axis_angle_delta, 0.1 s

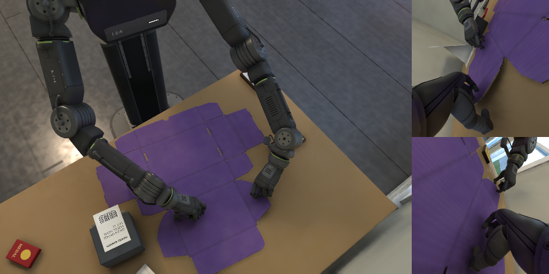R 647 -69 2, 40 -9 -91, 27 96 2, 25, tips 12 13 90, 13 66 91, 5 36 63, -9 34 56, -18 32 50. L 680 173 15, 39 -6 -92, -25 95 -17, 25, tips 14 -13 90, 14 -66 91, 5 -37 63, -8 -34 56, -18 -33 50. Base. Camera 903 -150 1038, -42 21 -88, 43 90 1

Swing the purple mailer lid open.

right position: -0.1 -0.1 -1.0; rotation: -0.33 0.89 -0.33 0.3; gripper: 2.6; thumb: 0.5 0.0 0.2; index: 0.0 -0.1 0.2; middle: 0.0 0.0 0.0; ring: 0.0 0.0 0.0; little: 0.1 0.0 0.1
left position: 0.1 -0.2 -0.7; rotation: 0.42 -0.91 0.01 0.3; gripper: 2.5; thumb: 0.0 0.0 0.0; index: 0.0 0.0 0.0; middle: 0.0 0.1 0.0; ring: 0.0 0.0 0.0; little: -0.1 0.0 0.0
base: 0.0 0.0 0.0
